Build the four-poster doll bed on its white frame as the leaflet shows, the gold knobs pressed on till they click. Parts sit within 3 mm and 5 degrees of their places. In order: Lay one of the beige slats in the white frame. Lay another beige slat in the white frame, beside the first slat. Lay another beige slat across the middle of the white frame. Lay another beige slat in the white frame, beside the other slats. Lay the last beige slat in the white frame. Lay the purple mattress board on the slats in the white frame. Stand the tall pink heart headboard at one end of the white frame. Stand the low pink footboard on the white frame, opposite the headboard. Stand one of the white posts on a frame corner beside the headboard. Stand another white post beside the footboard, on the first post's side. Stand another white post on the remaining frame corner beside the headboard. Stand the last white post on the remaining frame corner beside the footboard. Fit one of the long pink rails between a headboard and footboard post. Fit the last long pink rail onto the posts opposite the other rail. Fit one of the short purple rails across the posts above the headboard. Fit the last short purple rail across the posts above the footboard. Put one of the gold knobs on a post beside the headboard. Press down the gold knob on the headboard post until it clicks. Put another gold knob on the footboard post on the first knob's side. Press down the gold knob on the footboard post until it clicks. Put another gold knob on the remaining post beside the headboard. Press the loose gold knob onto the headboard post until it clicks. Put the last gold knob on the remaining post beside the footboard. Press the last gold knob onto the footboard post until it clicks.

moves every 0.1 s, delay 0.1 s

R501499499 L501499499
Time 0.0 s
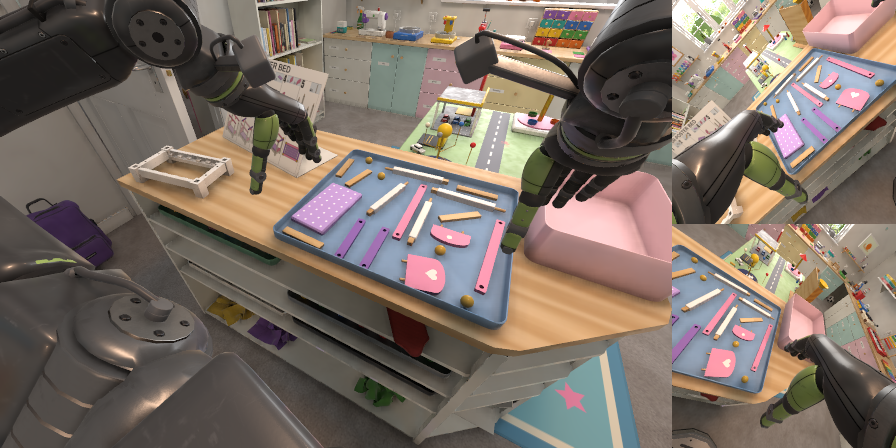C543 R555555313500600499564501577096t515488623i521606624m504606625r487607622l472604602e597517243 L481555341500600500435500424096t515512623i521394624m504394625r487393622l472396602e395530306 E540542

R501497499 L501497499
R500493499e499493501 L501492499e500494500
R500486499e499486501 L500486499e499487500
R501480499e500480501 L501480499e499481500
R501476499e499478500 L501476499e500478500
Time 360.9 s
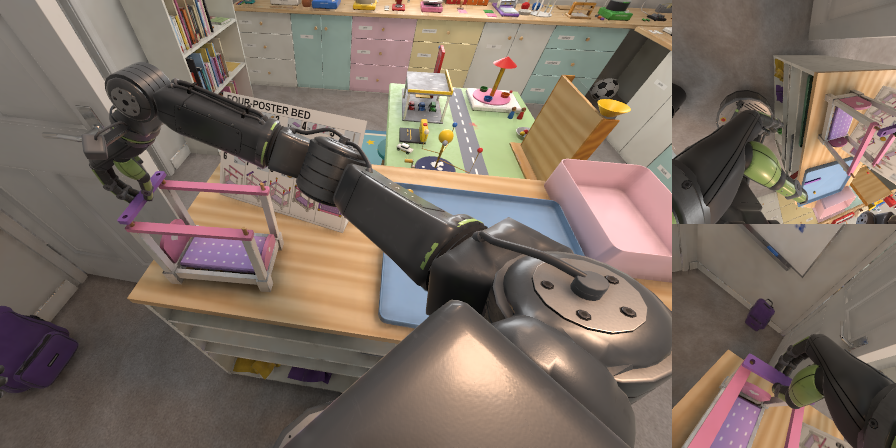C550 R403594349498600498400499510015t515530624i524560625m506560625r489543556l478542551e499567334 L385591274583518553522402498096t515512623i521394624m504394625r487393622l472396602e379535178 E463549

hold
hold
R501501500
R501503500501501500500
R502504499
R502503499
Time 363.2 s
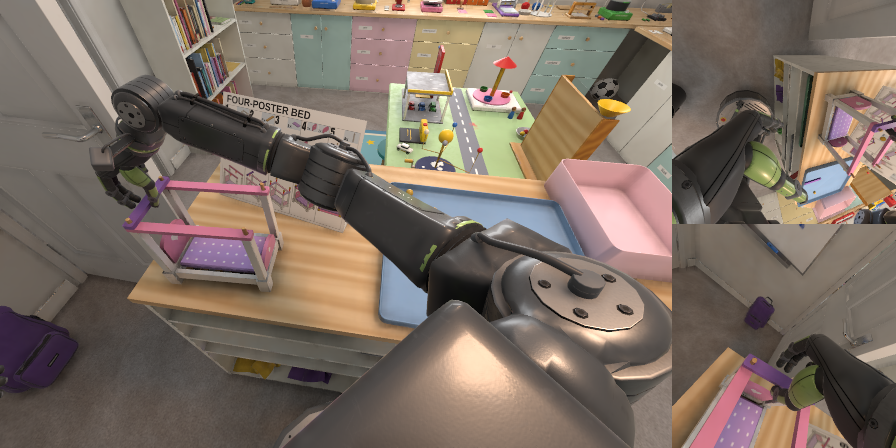C550 R403597349499600499401499510028t515525624i524568625m506568625r490541565l478539559e499569333 L385591274583518553522402498096t515512623i521394624m504394625r487393622l472396602e379535178 E463549

R503490500
R505481500
R514474500
R526473502
R539480504
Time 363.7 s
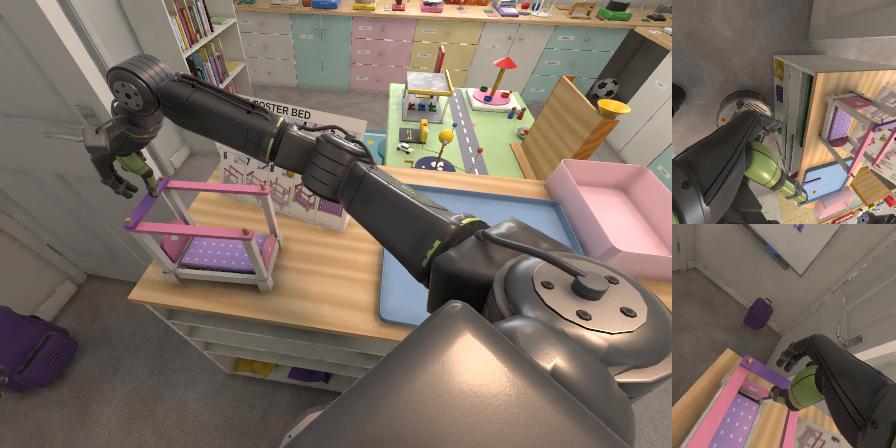C550 R407589349498600499401498510030t515524624i524569625m506569625r490541566l479539559e501567335 L385591274583517553522402498096t515512623i521394624m504394625r487393622l472396602e379535178 E463549

R549490505e542505518
R553499505
R554505504
R554506504
R553507504
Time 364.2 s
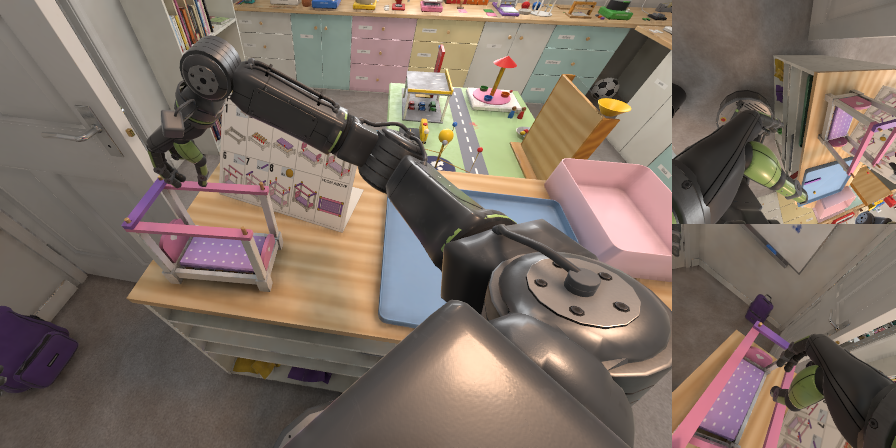C550 R433586352498600500401498511030t515524624i524569625m506569625r490541566l479539559e523570343 L385591274583518553522402498096t515512623i521394624m504394625r487393622l472396602e379535178 E463549

R553507504
R554507503
R554507501
R554507498499501499500
R554506494
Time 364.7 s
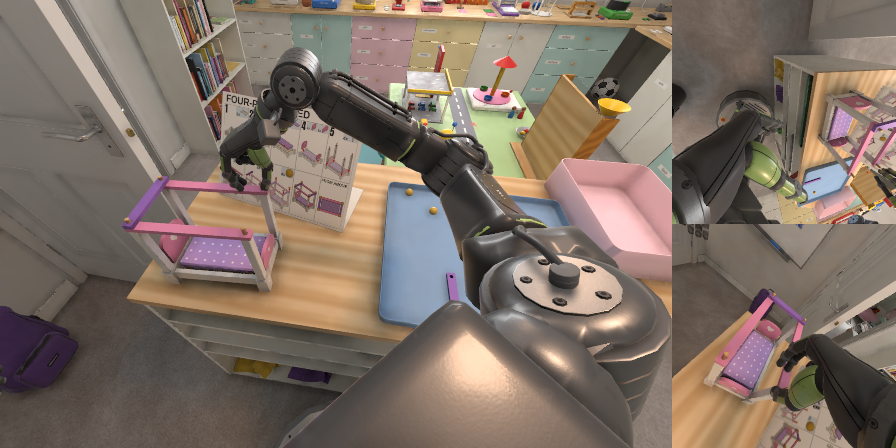C550 R461590353498600500401498511030t515524624i524569625m506569625r490541566l479539559e551575343 L385591274583517553522402498096t515512623i521394624m504394625r487393622l472396602e379535178 E463549

R553505491
R552505489
R551504486
R551504484
R551504483
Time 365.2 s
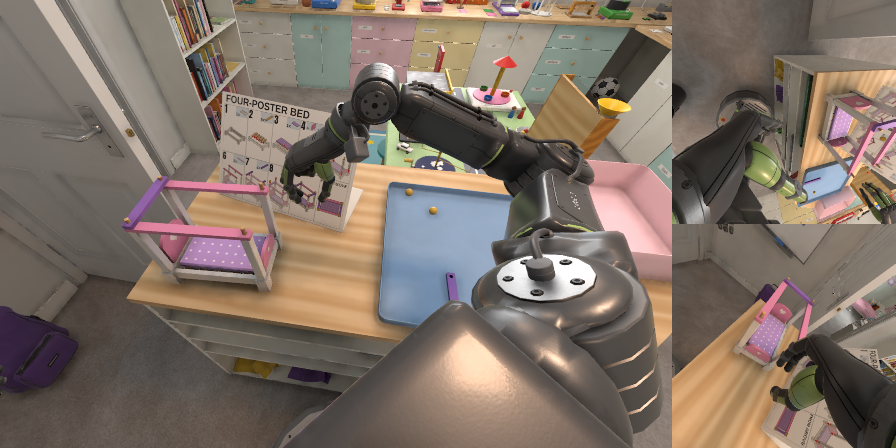C550 R489593347499600500401499512030t515524624i524569625m506569625r490541566l479539559e581570333 L385591274583518553522402498096t515512623i521394624m504394625r487393622l472396602e378535178 E463549

R550504482
R549504481e542425451
R550503481e530428446
R550502483500501500500
R550503483
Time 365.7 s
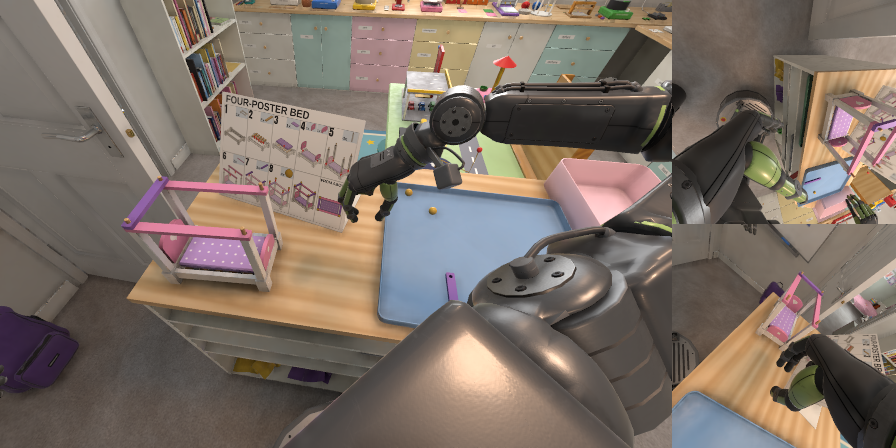C549 R516596338499600500401499512030t515524624i524569625m506569625r490541566l479539559e606537309 L385591274583518553522402498096t515512623i521394624m504394625r487393622l472396602e378535179 E463549

R551504482
R551504482
R550504481
R549506481
R549509482
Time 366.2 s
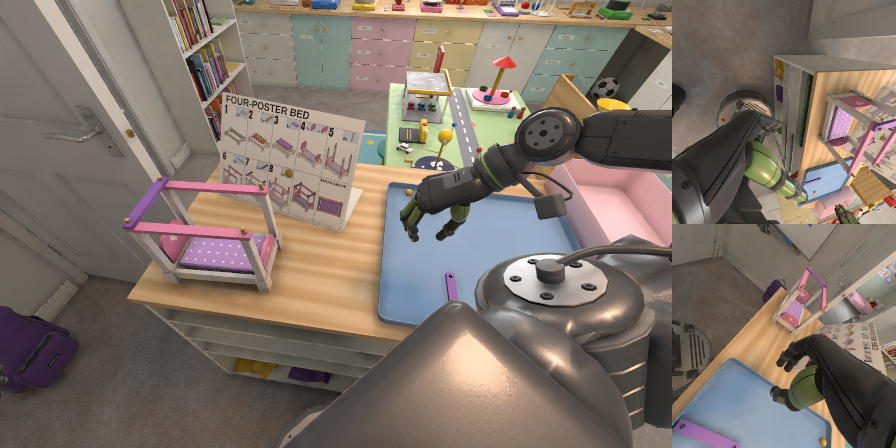C549 R546599327498600500401498513030t515524624i524569625m506569625r490541566l479539559e614525272 L385591274583518553522402498096t515512623i521394624m504394625r487393622l472396602e378535179 E463549

R546516483
R542525485499500498500
R533535489
R524543493
R513549496
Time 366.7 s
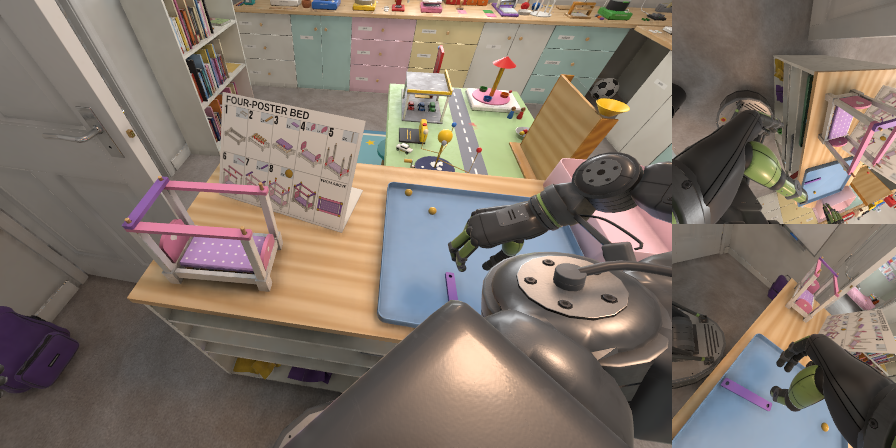C549 R565612320499600500401499513030t515524624i524569625m506569625r490541566l479539559e615529260 L385591274583518553522403498096t515512623i521394624m504394625r487393622l472396602e378535179 E463549

R506550498
R502546500
R500539500
R499530500
R499520500
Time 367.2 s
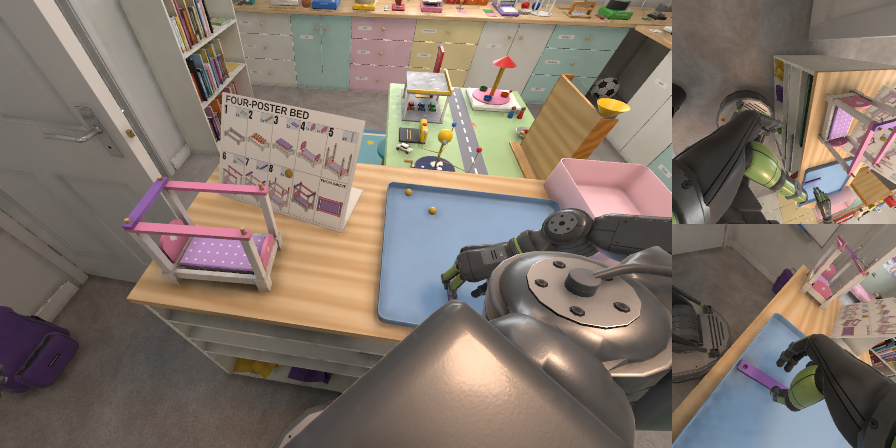C549 R567637319500600499401500513030t515524624i524569625m506569625r490541566l479539559e618540268 L385591274583518553522403498096t515512623i521394624m504394625r487393622l472396602e378535179 E463549

R500510500
hold
hold
hold
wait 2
R499500501
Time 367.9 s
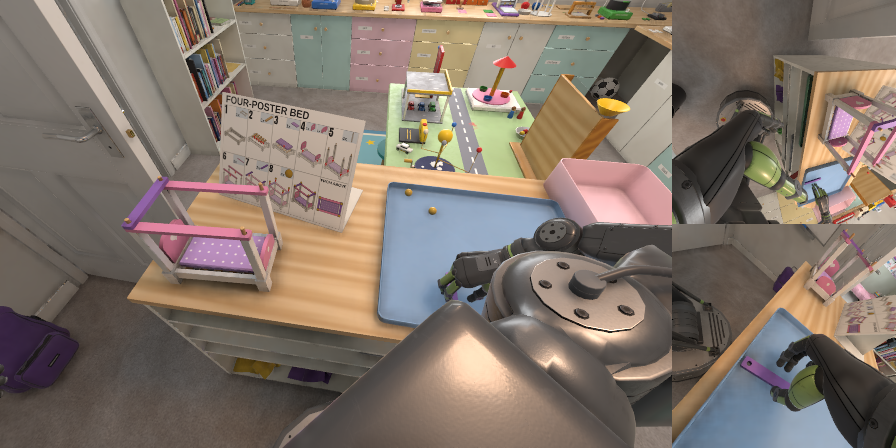C549 R567641319500600500401500513030t515524624i524569625m506569625r490541566l479539559e618543271 L385591274583518553522403498096t515512623i521394624m504394625r487393622l472396602e378535179 E463549

R498500501
hold
hold
hold
R500506499
R500513499
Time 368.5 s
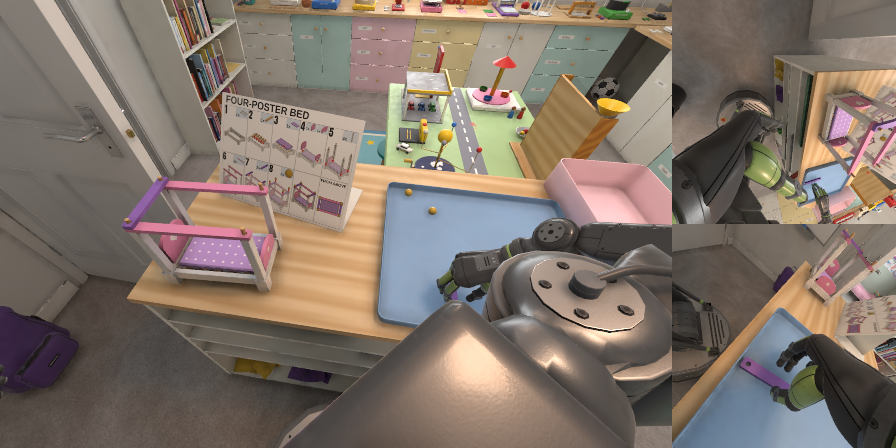C549 R567642320500600500401500513030t515524624i524569625m506569625r490541566l479539559e618544272 L385591274583518553522403498096t515512623i521394624m504394625r487393622l472396602e378535179 E463549

R499514500
R499511501
R500508500
R500505500
hold
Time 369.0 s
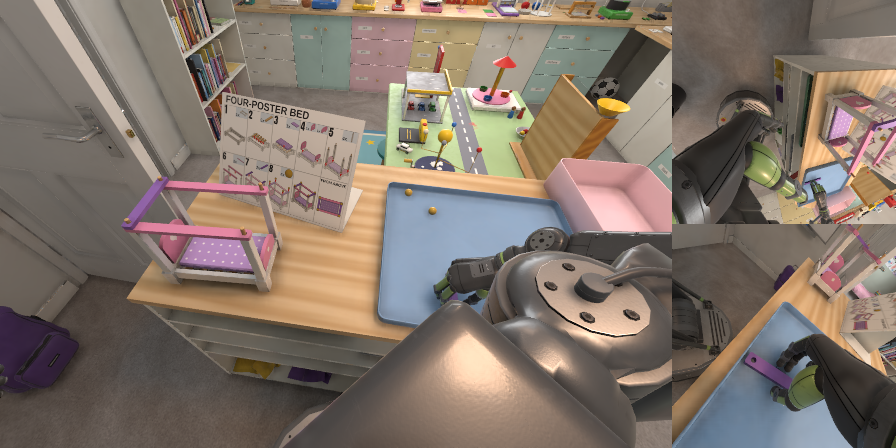C549 R567648319500600500401500513030t515524624i524569625m506569625r490541566l479539559e618547275 L385591274583518553522403498096t515512623i521394624m504394625r487393622l472396602e378535179 E463549

R500500500
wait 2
Rt500506500i500495500m500495500
hold
Ri500495500
Rt500505500i500495500m500495500
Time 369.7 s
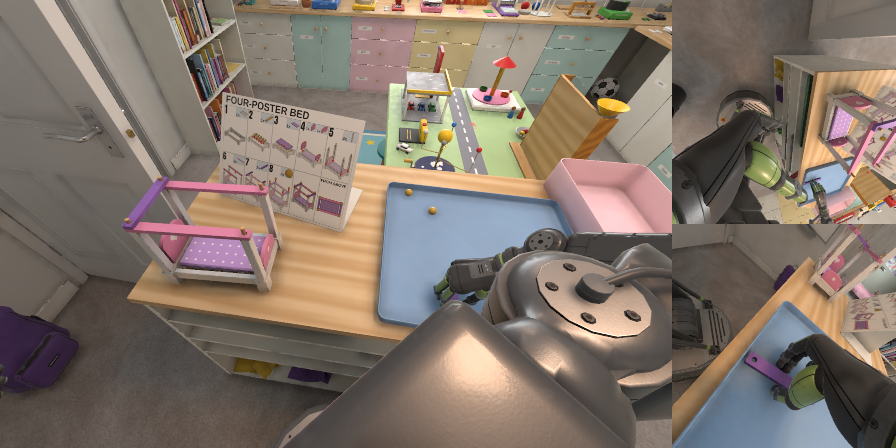C549 R567648320500600500401500513024t515527625i524566625m506566625r490541566l479539559e618547275 L385591274583518553522403498096t515512623i521394624m504394625r487393622l472396602e378535179 E463549

Rt500505500i500495500m500495500
Rt500505500i500495500
Rt500502499i500498500m500499500
Rt500507498i499498499m500498499r500500499
Rt501512496i499496498m500497498r500500497l500500498
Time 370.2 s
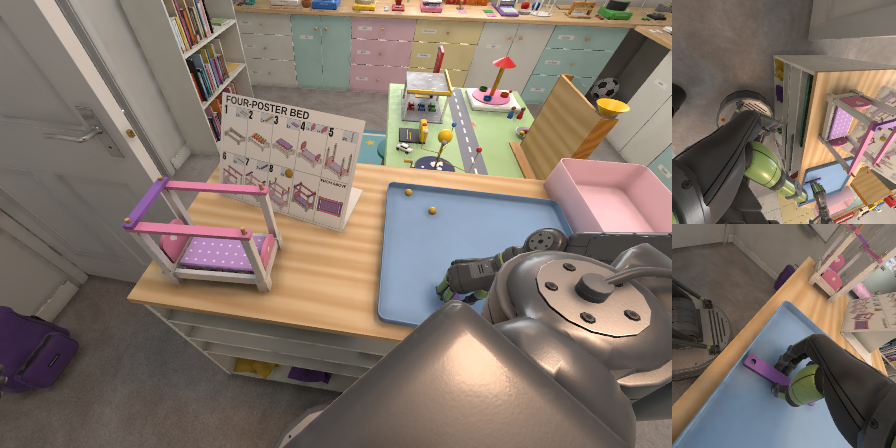C549 R567648320500600500401500513018t515529625i524561626m506561626r490541566l479539559e618547275 L385591274583518553522403498096t515512623i521394624m504394625r487393622l472396602e378535179 E463549

Rt501514496i499495498m500495498l501500497
Rr500500497
Ri499494498r500500497l501501497
R499496500
R497488501r500500497l500500498
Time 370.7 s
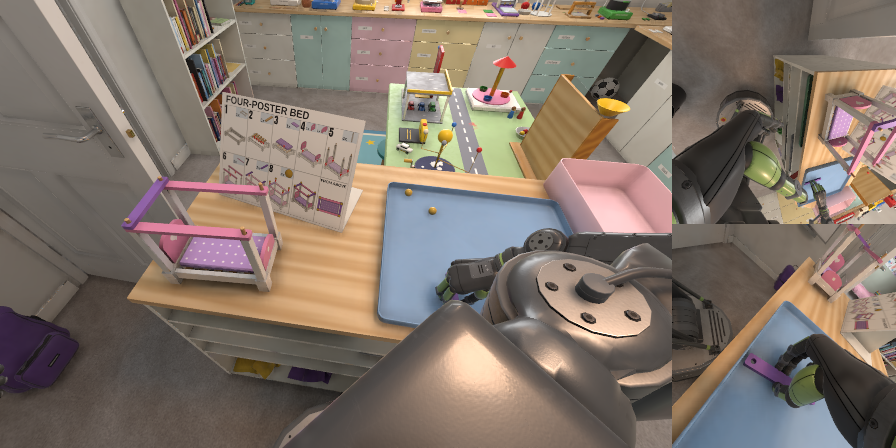C549 R567648319500600500401500513016t515531624i524561625m507562625r490541562l479540556e618547275 L385591274583518553522403498096t515512623i521394624m504394625r487393622l472396602e378535179 E463549

R490480502r500501497l500500498e499485500
R481474505e498481506
R470471508r500501497l500501498
R462471510
R457474512501500500500
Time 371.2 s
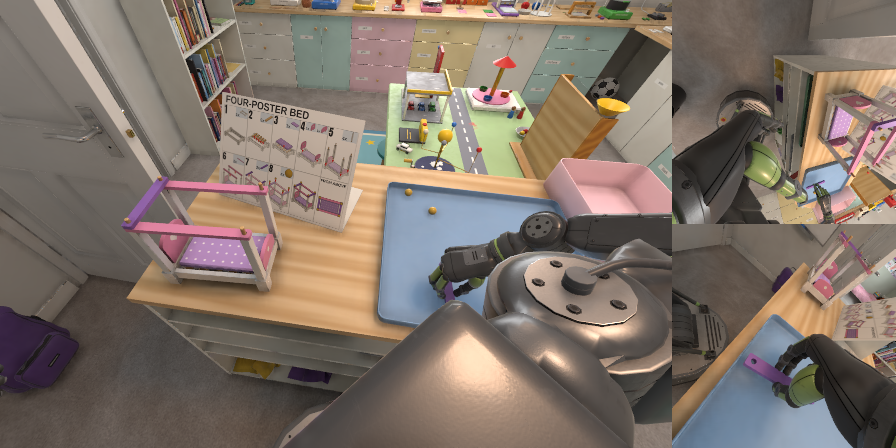C549 R559637322500600500401500513016t515531624i524561625m507562625r490541558l478540553e617540278 L385591274583518553522403498096t515512623i521394624m504394625r487393622l472396602e378535179 E463549

R454476512t502512497m499494497r500501498l500501499
R453476512
R453476511500499501500
R454477511
R454477512500500500500
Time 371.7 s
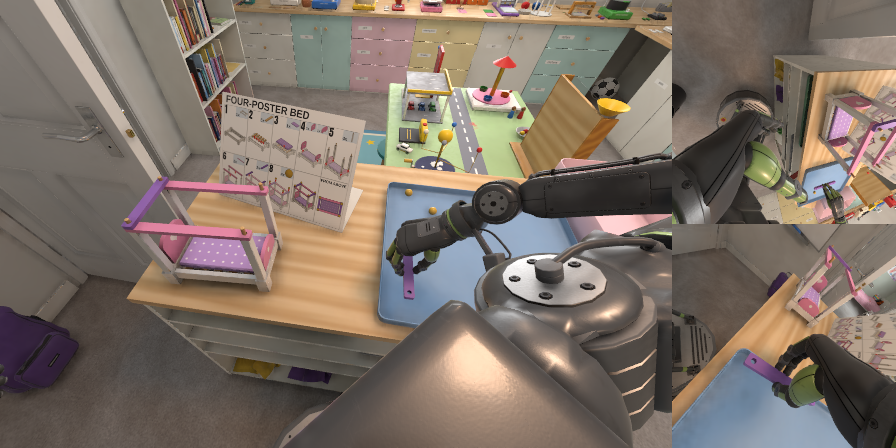C549 R534624328500600500401500512015t515531624i524561625m506561625r490542556l478542551e613535295 L385591274583518553522402498096t515512623i521394624m504394625r487393622l472396602e378535179 E463549

R454477512500500500500
R454477512
R454477512
R454476511500499501500
R454476510
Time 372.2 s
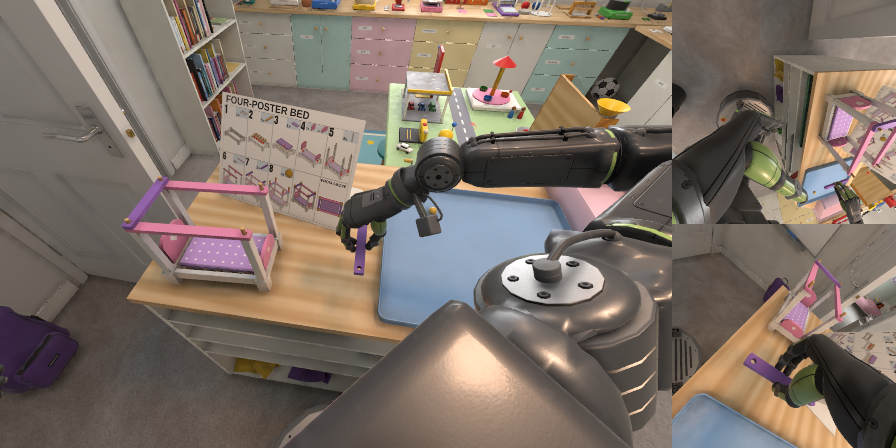C550 R509612334500600500401500511015t515531624i524561625m506561625r490542556l478542551e604548314 L385591274583518553522403498096t515512623i521394624m504394625r487393622l472396602e378535179 E463549

R454477510
R454477511501500500500
R455476511501499500500e451516533
R455476510e450509529
R455477510e449505525
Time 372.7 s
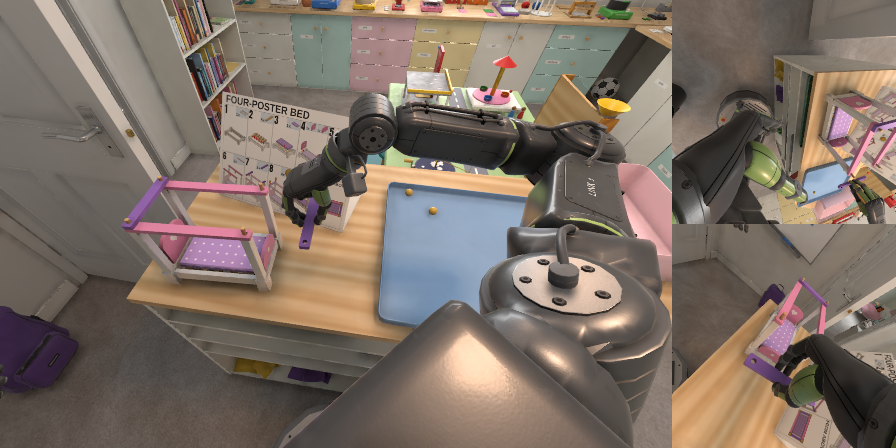C550 R481598341500600500400500509015t515531624i524561625m506561625r490542556l478542551e577563337 L385591274583518553522402498096t515512623i521394624m504394625r487393622l472396602e378535178 E463549

R457480510e451502520
R461484509
R470490507
R480498504
R490501502
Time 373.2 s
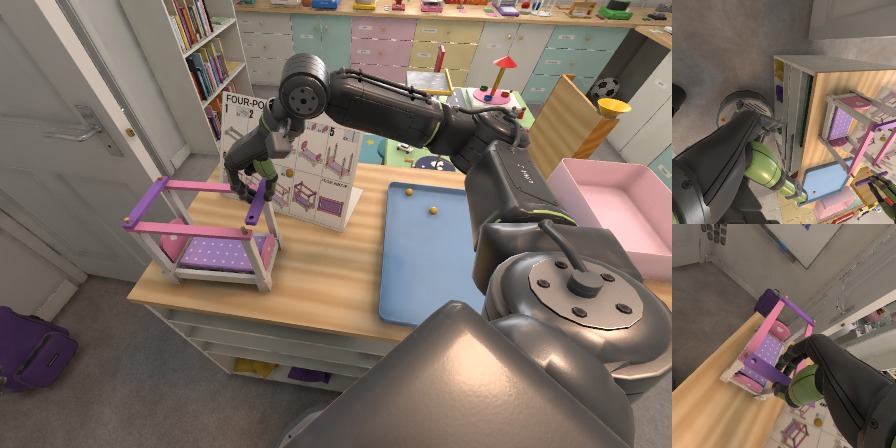C550 R461590346500600500400500509015t515531624i524561625m506561625r490542556l478542551e558563344 L385591274583518553522402498096t515512623i521394624m504394625r487393622l472396602e379535178 E463549

R497500501
hold
hold
hold
Rt500512497r500501500
hold
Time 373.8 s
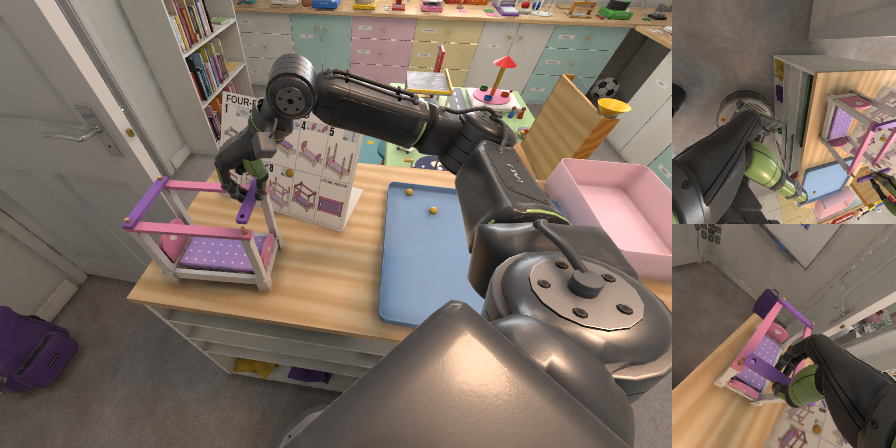C550 R458590347500600500400500509015t515531624i524561625m506561625r490542556l478542551e555563345 L385591274583518553522402498096t515512623i521394624m504394625r487393622l472396602e379535178 E463549

R502499499
R503499499
hold
hold
hold
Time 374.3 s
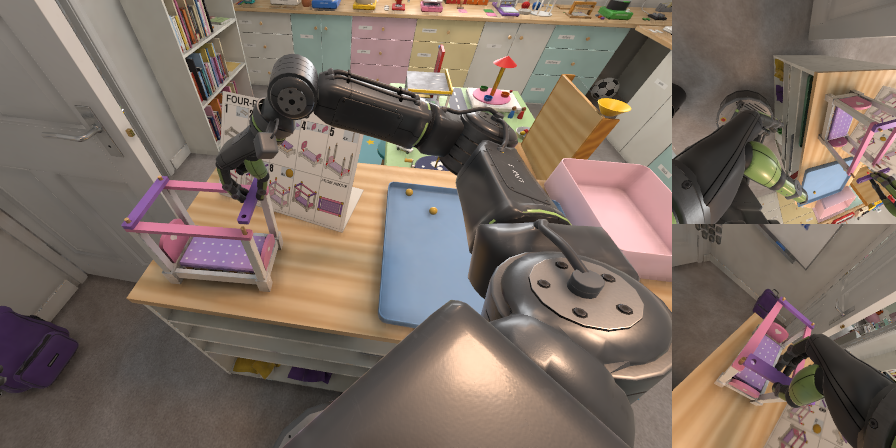C550 R458590346500600500400500509015t514530625i524561625m506561625r490543556l478542551e556563345 L385591274583518553522402498096t515512623i521394624m504394625r487393622l472396602e379535178 E463549

R500499496
R500500493499500500500
R500500492
R499499493499501499500
R500499495
R501499498500500500500
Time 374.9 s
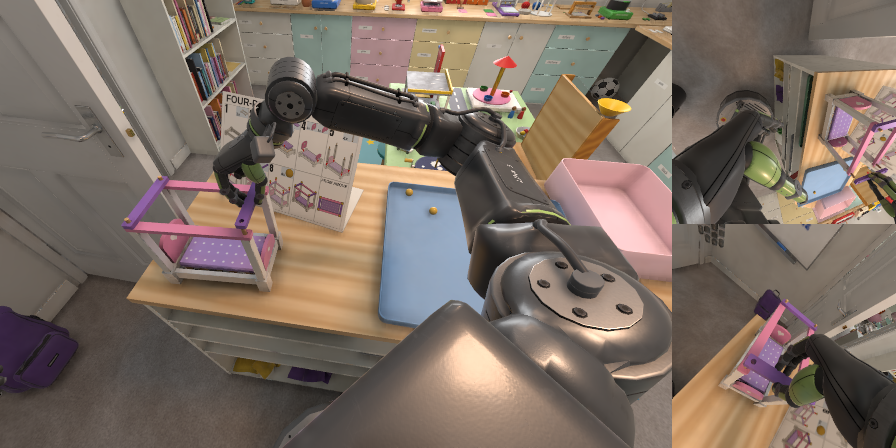C550 R458591344501600499400501509015t514530625i524561625m506561625r490543556l478542551e555564345 L385591274583518553522402498096t515512623i521394624m504394625r487393622l472396602e379535178 E463549

hold
hold
R501500500
R501502500
R501503500
R501502500
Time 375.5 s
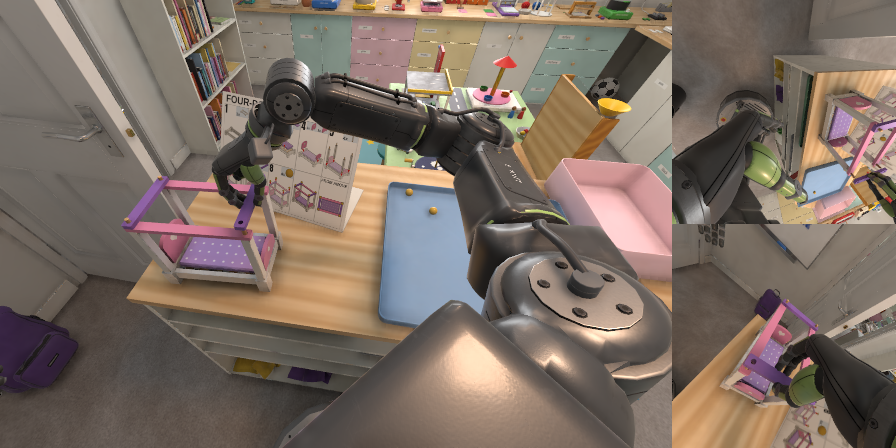C550 R458591343501600499400501509015t514530625i524561625m506561625r490543556l478542551e554564345 L385591274583518553522402498096t515512623i521394624m504394625r487393622l472396602e379535178 E463549

R501502500
R502502499
R502502499
R501502499
hold
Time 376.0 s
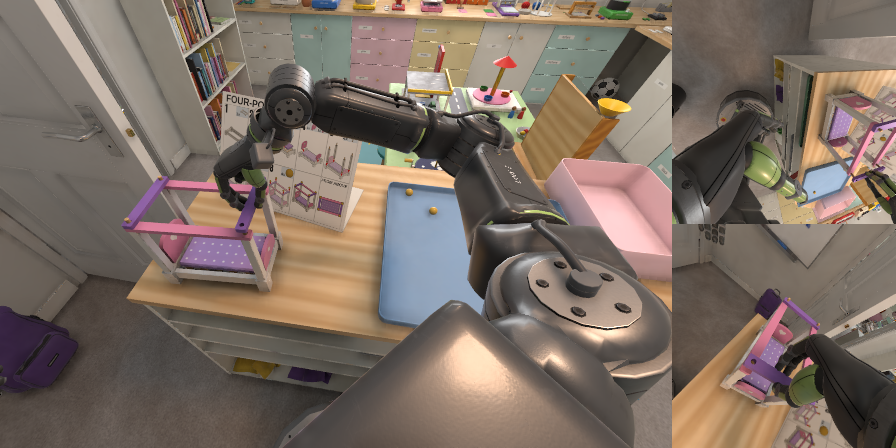C550 R458593343501600499400501509015t514530625i524561625m506561625r490543556l478542551e555565345 L385591274583518553522402498096t515512623i521394624m504394625r487393622l472396602e379535178 E463549

R501500500
hold
hold
R501501499
R501503499
